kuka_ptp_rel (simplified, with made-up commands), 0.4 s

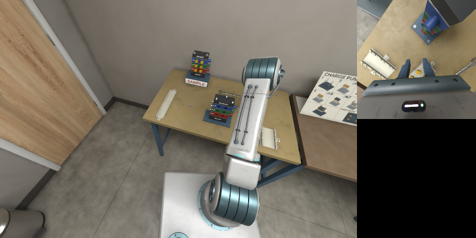R joints 14 57 -26 73 28 64 12, 603 -272 148, -7 12 -99, 84 54 1, 33. Torso joints 606. Base. Camera -2 153 808, 59 2 -80, 3 -100 0

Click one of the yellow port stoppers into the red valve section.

PTP_REL {A1 4.17, A2 3.95, A3 0.25, A4 -3.93, A5 9.59, A6 4.86, A7 20.00}
